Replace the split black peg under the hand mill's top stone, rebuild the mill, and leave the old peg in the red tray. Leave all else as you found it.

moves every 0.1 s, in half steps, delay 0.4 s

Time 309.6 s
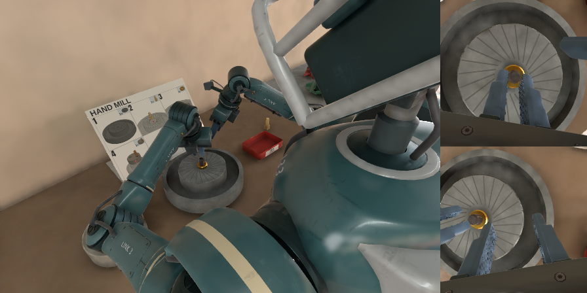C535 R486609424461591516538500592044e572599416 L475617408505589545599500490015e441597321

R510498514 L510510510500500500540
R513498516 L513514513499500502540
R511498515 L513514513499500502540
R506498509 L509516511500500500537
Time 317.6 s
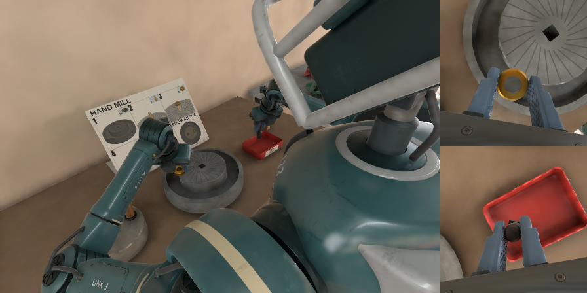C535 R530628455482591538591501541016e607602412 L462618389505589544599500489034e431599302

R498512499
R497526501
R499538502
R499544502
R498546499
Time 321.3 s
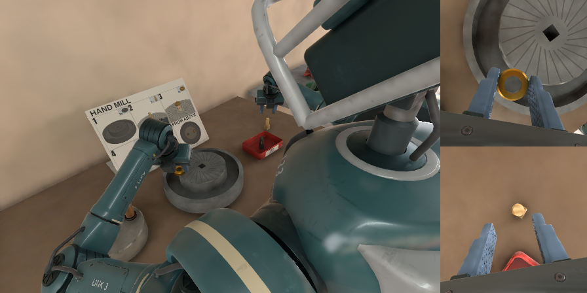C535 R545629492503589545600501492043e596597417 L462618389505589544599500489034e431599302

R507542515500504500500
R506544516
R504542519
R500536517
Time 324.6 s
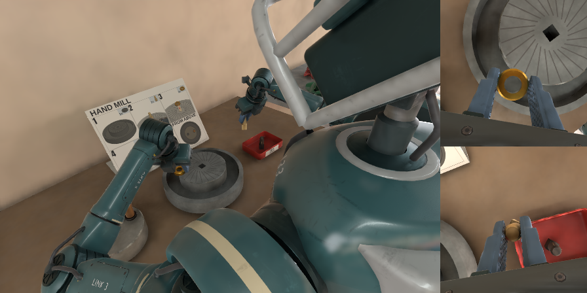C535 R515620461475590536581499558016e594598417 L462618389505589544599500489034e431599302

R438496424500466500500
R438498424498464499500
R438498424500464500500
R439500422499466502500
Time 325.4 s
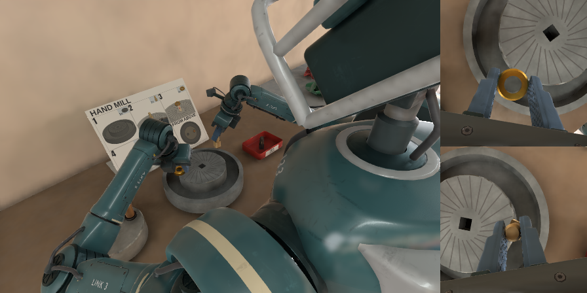C535 R487616427460590518539499592016e576600416 L462618389505589544599500489034e431599302

R489530485
R497522498500498500500
R500508500
hold
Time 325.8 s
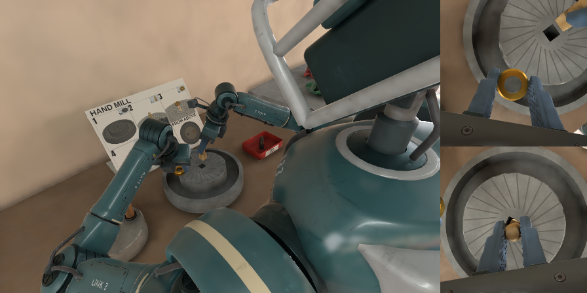C535 R474618410457590506514500599016e566601413 L462618389505589544599500489034e431599302

hold
hold
R502504501
R503508499
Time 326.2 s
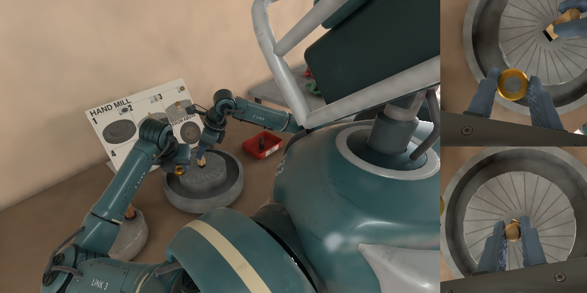C535 R473622409457590505512500599016e565603412 L462618389505589544599500489034e431599302

R501510498
R500512500499502502500
R500512500
R500512500
R500512500
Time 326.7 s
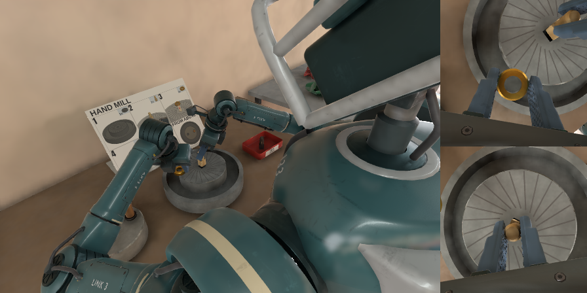C535 R473623409457590505512500599016e566603412 L462618389505589544599500489034e431599301

R500510500
R500512500
R500512500e499510494
R500510500
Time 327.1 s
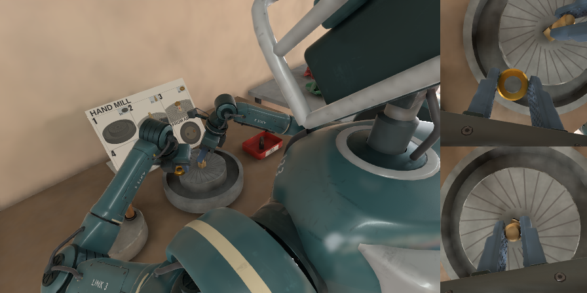C535 R473625409456590505513500599016e567604412 L462618389505589544599500489034e431599301

R501510498
R501512498
R500512500
R500512500
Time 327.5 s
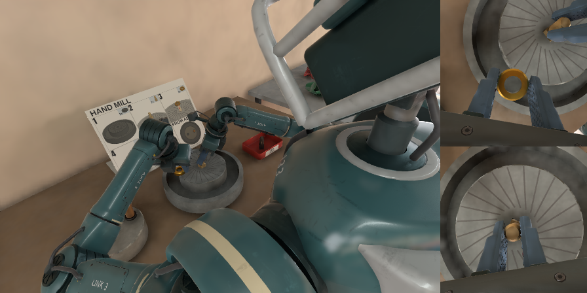C535 R473628409456590505513500599016e567606411 L462618389505589544599500489034e431599301

R500510500
R500508500
hold
hold
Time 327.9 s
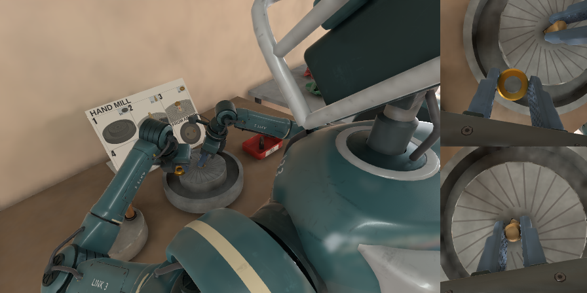C535 R473630409456590505513500599016e568607410 L462618389505589544599500489034e431599302

R500500500
hold
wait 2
R500500500500500500527
hold
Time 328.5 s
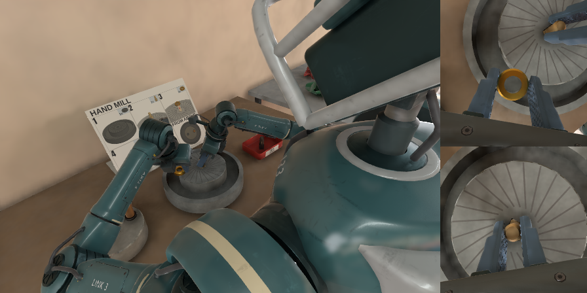C535 R473630409456590505513500599016e568607410 L462618389505589544599500489034e431599302

hold
hold
hold
hold
R500494500
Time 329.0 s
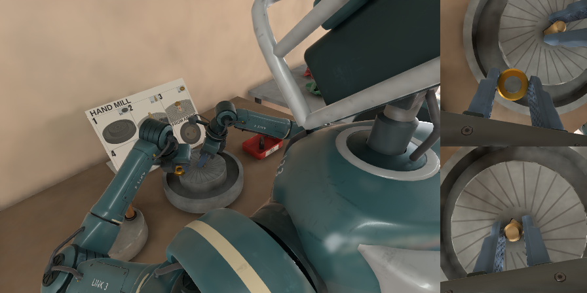C535 R473631409456590505513500599026e568607410 L462618389505589544599500489034e431599302

R504478501
R509458501 L504500508
R515440506500498500500 L518502527
R524434519 L534504550
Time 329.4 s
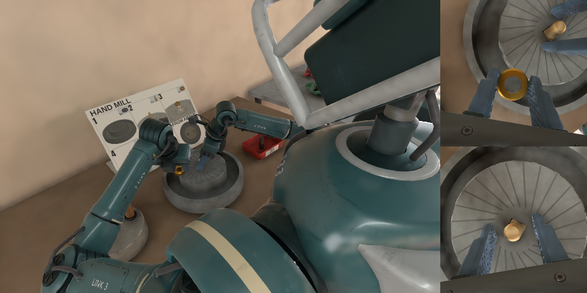C535 R473631409456590505513500599043e568607410 L462618389505589544599500489034e431599302

R537444545501496506500 L549504570
R546458560502494508500 L555506576
R542472555500494507500 L549504567
R527482538499496504500 L533502547
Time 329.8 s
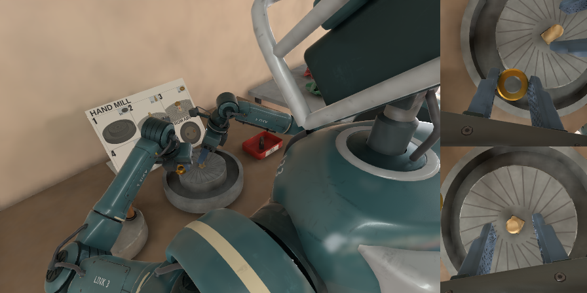C535 R475622409456590505512500599043e568604412 L463618392505589544599500489034e432599304

R512492518 L516500523
hold
hold
L500510500
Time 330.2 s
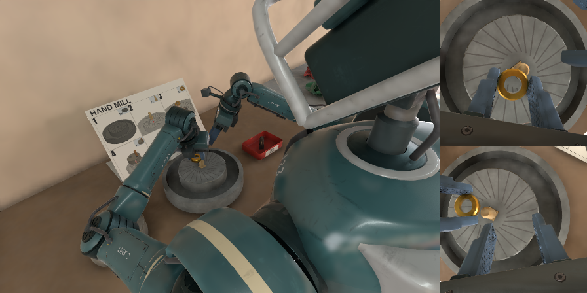C535 R484612420452587504509500600043e577599416 L474620407505590544599500489034e440598320

L500520500
L501524498
L501526498
L500528500
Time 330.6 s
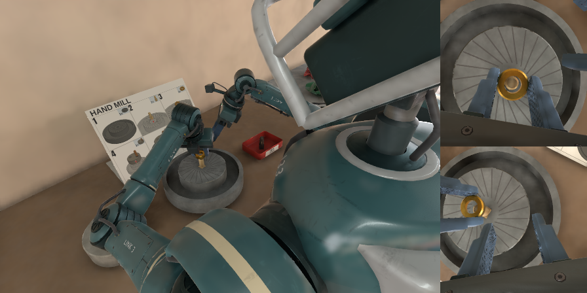C535 R485611423451587504508501600043e579599417 L476620410505589545599500489034e442597322

L498530499
L500528500
L500522500
L500512500
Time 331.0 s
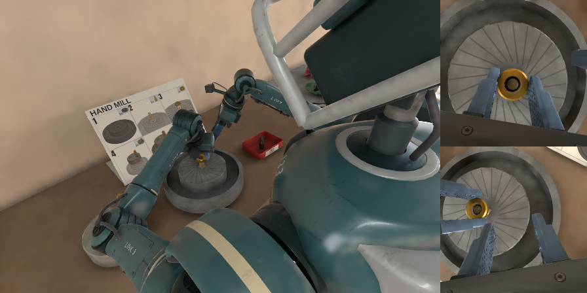C535 R485611423451587504508501600043e579599417 L477625410505589545599500489034e443599321

hold
hold
L500500500
L500500500500498500524
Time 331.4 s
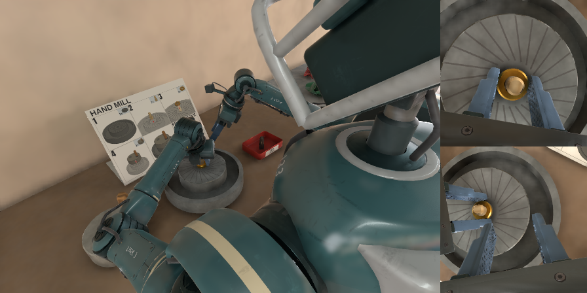C535 R485611423451587504508501600043e579599417 L476631410505589544599500489034e443602320

hold
hold
hold
hold
hold
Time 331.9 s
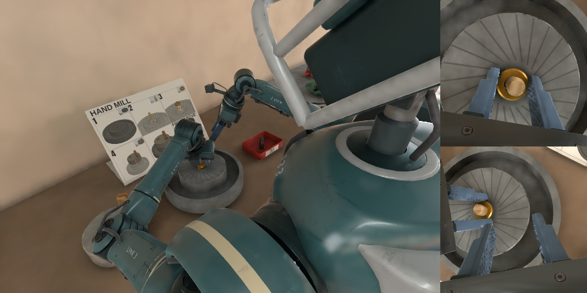C535 R485611423451587504508501600043e579599417 L476631410505589545599500490035e443602319

L500498500
L499478497
L498454492
L495438487500502500500
L485434480501506498540
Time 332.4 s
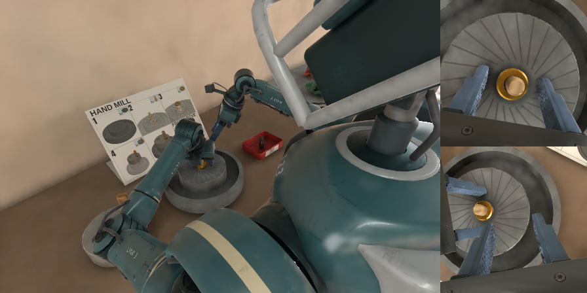C535 R485611423451587504508501600043e579599417 L476631410505589545599500490058e443602319

L463450462504512498540e468488466
R497500498502498501540 L441468445504520498540e459500440
R480504479501494503540 L428484436504524498540
R461506458499488502540 L423492432505524496500
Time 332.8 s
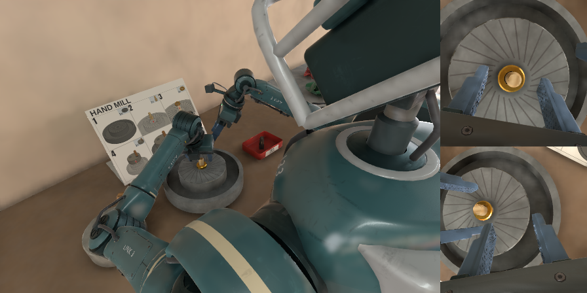C535 R485611423451587504508501600043e579599417 L476622408505589545599500489058e441599320

R444506440499482502540 L421494431503524495500
R435506432499480504540e442514482 L421494431504524498500
R433508428498478506536 L423496432504524498500
R432508426498478506500 L423496432504522498500
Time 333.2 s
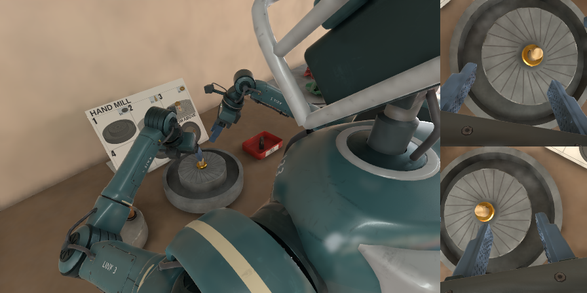C535 R485611422450587504507500600051e578599416 L466615399511588546598499478084e433597308

R430506428500478507500 L420498433504520498500
R433506428500478507500 L420498433502518497500
R433506428498478506500 L419498435502518497500
R433508428498478506500 L419500435504518498500
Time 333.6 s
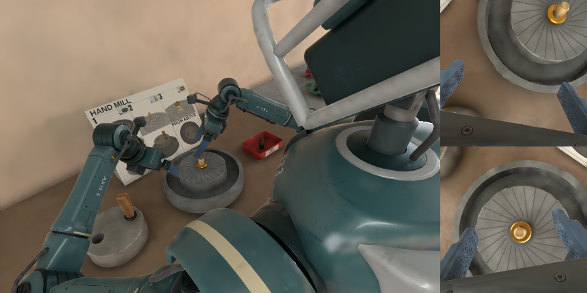C535 R470613406448585494491501600092e565601413 L447613382522586546591498459110e425596288

R433514428499478504500 L420500433504518498500
R437524430499478504500 L420500433504518498500
R443544439498480506500e459516457 L420506433503518499500
R453562448498482506500e471526458 L422516437503518499500
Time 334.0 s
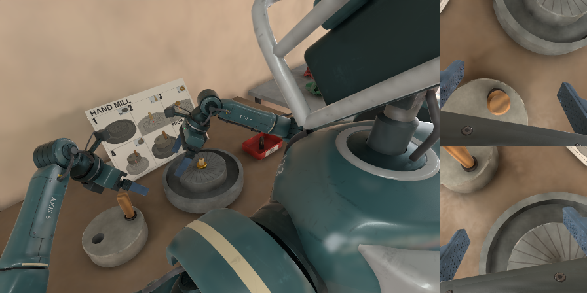C535 R457614392446583486476501597110e552601408 L431613369530584545585498447110e423593273

R466574462499484504500e483528464 L431538445504522498500
R475580473499486504500 L441562455504526498500
R484568481499490504500 L457582468504526498500
R489546488499492502500 L470588480504524498500
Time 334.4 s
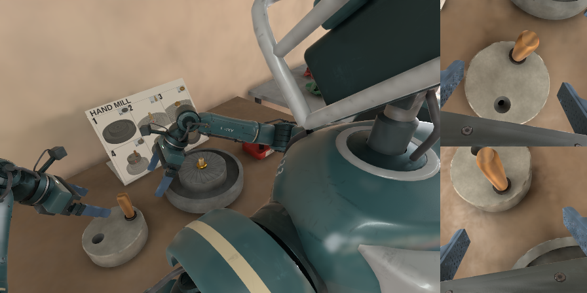C535 R441620375447581475458501591110e540602399 L411613352538582542576498435110e422590265

R495524494 L480578486503520499500
L487554491503514499500
L493528495
L498508499499502502500
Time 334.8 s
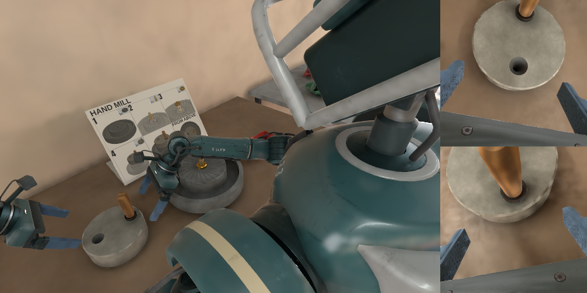C535 R435635368447579469449500586110e537607392 L398623343546580538564499423110e423591267

hold
hold
R495516497 L504518505500498500500
R488534492 L510538510
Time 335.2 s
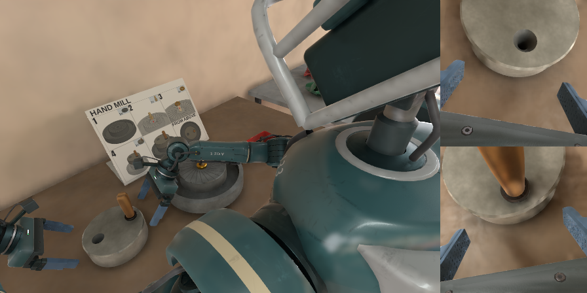C535 R434639367448579467447500585110e537608391 L394638340553578534554500416110e423594273

R485540490500498500500 L515546510500498500500
R485538490 L513544509
R486530488 L515534510
R485518490 L518520512
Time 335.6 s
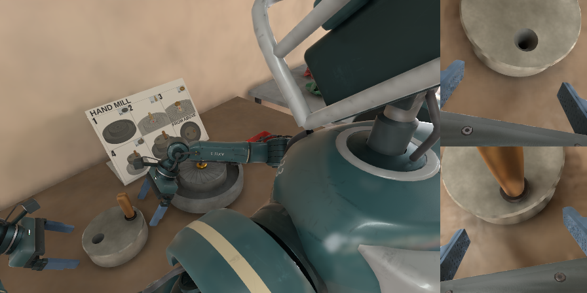C535 R434640367448579467447500585110e537608390 L394638340552579533553500415110e423594274

R483504486501498503500 L521510515
R482496483499498504500 L520504516501500498500
R484494484497498505500 L517500514502502497500
R480492479 L522500517503502495500
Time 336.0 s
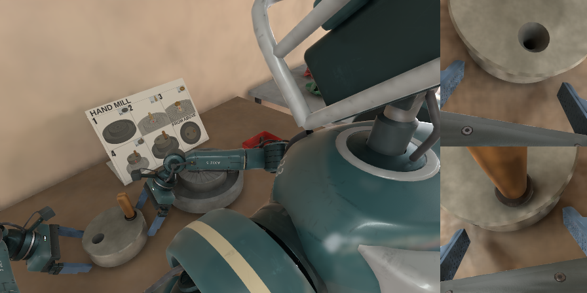C535 R430649364448579467446500584110e534609386 L398649343552579534554500416110e425598274

R480486476495498507500 L522494520505502493500
R478478475494498508500 L522488520507502493500
R478472475493498510500 L522482520507502493500
R478468473 L522478520507502493500
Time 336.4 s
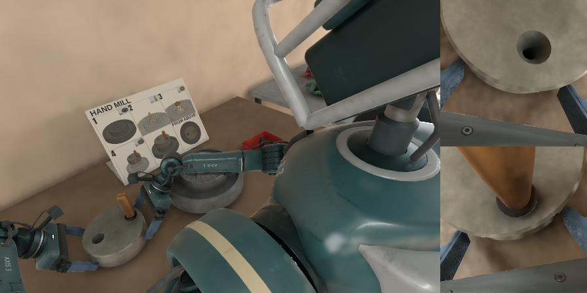C535 R428650363448578467446499584110e532609385 L400650344551579534554500416110e426599274

R479466474
R479466474494500513500 L524478521
hold
hold
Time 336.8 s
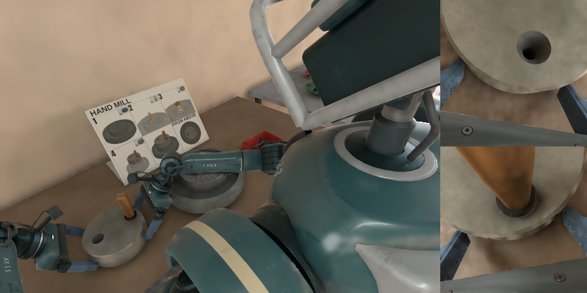C535 R428650363448579467445500584110e532609385 L400650344552579534555500416110e426599273

R475464469493498514500 L529482525511504491500
R473460465491498516500 L533480530
R473446465 L535464531
R475426466 L536442529
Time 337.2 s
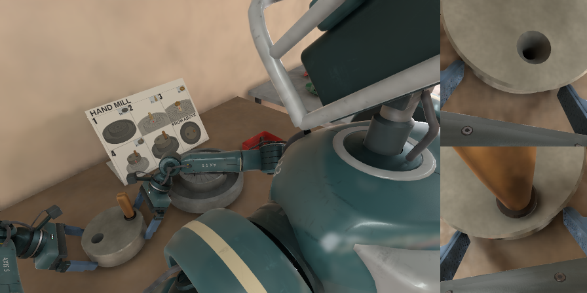C535 R428649363448579466445500584110e532608385 L400649344551579533555500416110e425599273

R475404466 L534422528
R476392464 L534410528
R476386464e479474498 L532402527
R478384468e479472498 L534398528
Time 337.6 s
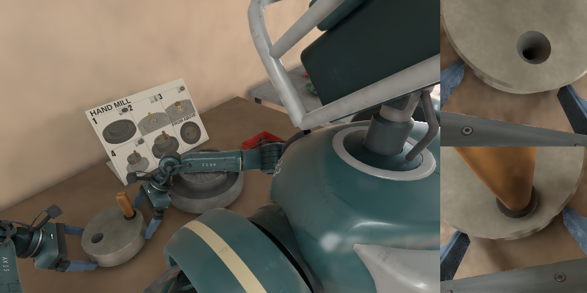C535 R428648363449579466445500584110e532608385 L400648344552579533555500416110e425599272

R488388475e485472507 L544398535
R502396487493498514500e499478516 L556406546
R522416507e516492526 L575426564
R537438523e535508534 L593446581511504491500e506516533
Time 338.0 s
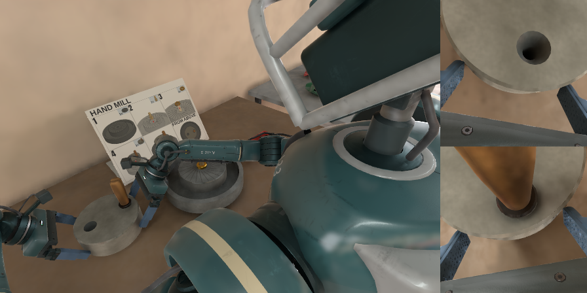C535 R428636363448579466445500584110e531603388 L400636344551579533555500416110e423594270

R548458533 L603464587
R551468532 L604474588
R551472532 L605480587
R551474532 L605478587
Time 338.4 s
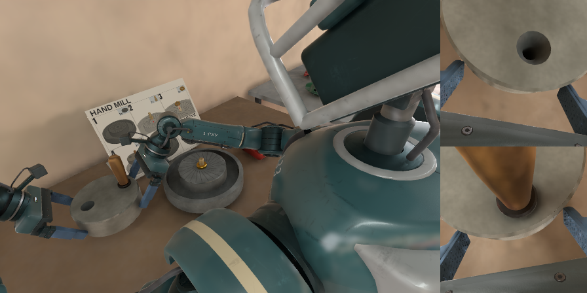C535 R432619366448579467446500584110e533598394 L404619347551579533555500416110e422590271

R550474534495496514500 L607476588
R549474534e554516517 L607476588
R551474532 L608476586
R551476532 L608476586
